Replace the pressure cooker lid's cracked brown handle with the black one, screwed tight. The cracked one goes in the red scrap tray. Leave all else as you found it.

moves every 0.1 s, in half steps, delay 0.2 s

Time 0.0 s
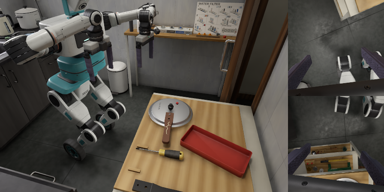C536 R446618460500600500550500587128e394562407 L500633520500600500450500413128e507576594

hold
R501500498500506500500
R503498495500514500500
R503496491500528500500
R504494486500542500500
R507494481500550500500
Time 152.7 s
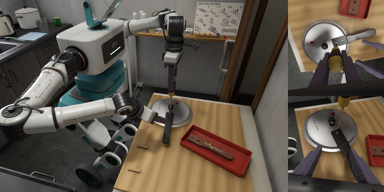C536 R513645409547571553574500433071e411591347 L529619427501600500476500403029e529565501

L499500502498396501500
L500500500501394502500
L500498500501394502500
L498498501500394500500
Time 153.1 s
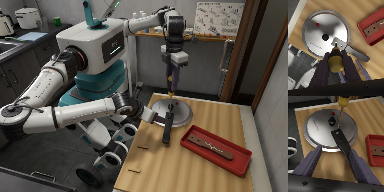C536 R513645409547571553574500433071e411590347 L529619427500600500561500420029e528562501

R500500500 L498500501499394498500
L500500500500396500500
L499500498500396500500
L500498500500394500500e492480502
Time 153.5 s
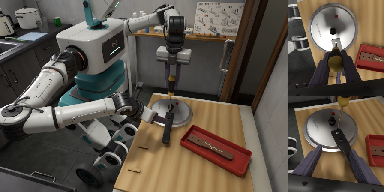C536 R513645409547571553574500433071e411590347 L528619427500600500599500488029e527560502

L499498498500394500500
L500500500500394500500
L500500500500402500500
L500500500500440500500
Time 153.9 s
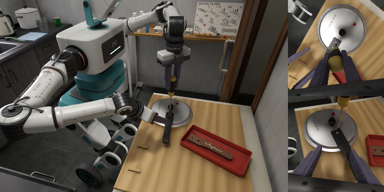C536 R513645409547571553574500433071e411590347 L528618427500600500578500562029e526556502

L500498500500478500500
hold
hold
L500500500
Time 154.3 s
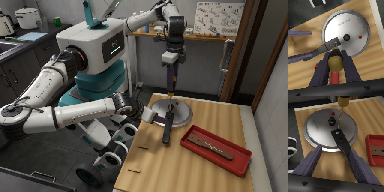C536 R513645409547571553574500433071e411590347 L528619427500600500550500586029e525555502

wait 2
L500502500
L500506500
L502508499
L502506499
L502504499
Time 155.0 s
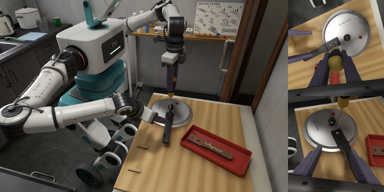C536 R513645409547571553574500433071e411590347 L528620427500600500550500586029e526556502

hold
hold
hold
L500502500
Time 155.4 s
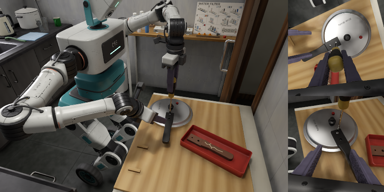C536 R513645409547571553574500433071e411590347 L529620427500600500550500586029e526556502

L500508500
L500512500
L501512502
L500514500499518498500
L500518500499550498500
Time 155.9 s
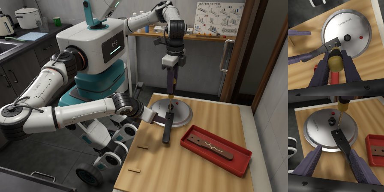C536 R513645409547571553574500433071e411590347 L529622427499600500550500586029e526557502

L500518500500574500500
L502520499500582500500
L502520499500584500500
L502518499500584500500
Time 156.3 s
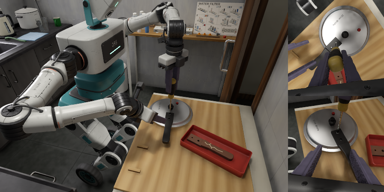C536 R512645409547571552574500433071e411590347 L528622427500600500584500555029e527559502

L502518499500570500500
L502518499500548500500
L500518500500534500500
L500520500500530500500
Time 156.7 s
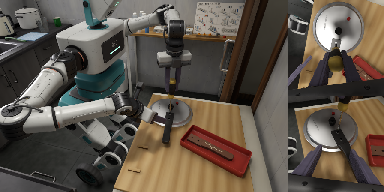C536 R512645409547571552574500433071e411590347 L529622427500600500600500508029e528561502

L500520500500528500500
L502520499500528500500
L502518499500540500500
L502518499500562500500
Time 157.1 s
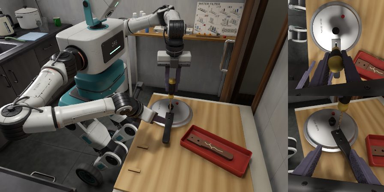C536 R512645409547571552574500433071e411590347 L529622427500600500599500487029e528562502

L500520500500578500500
L500520500500582500500
L502520499500582500500
L502520499500582500500
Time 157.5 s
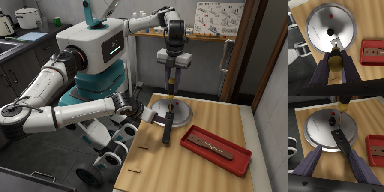C536 R512645409547571552574500433071e411590347 L529622427500600500580500440029e529564502

L500518500500584500500
L500518500500584500500
L502518499500584500500
L502500499500496500500
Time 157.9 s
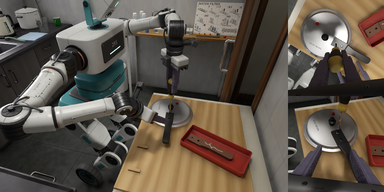C536 R512645409547571552574500433071e411590347 L529622427500600500531500405029e530566501

hold
hold
hold
hold
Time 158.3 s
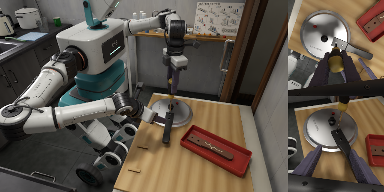C536 R513645409547571553574500433071e411590347 L529622427499600500533500406029e530566501

hold
L500506500
L500512500
L500518500
L502522499
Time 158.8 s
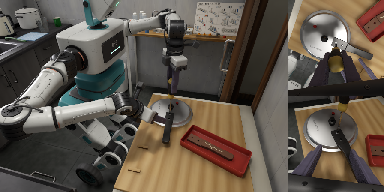C536 R512645409547571552574500433071e411590347 L529622427500600500533500406029e530566502

L502526499500512500500
L501528498500528500500
L501528498500540500500
L502530499500542500500
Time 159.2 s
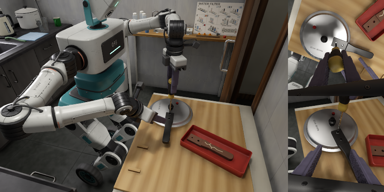C536 R512645409547571552574500433071e411590347 L529622427500600499524500403029e530566501

L502530499500542500500
L502530499500544500500
L499530498502538499500
L499530498502526499500
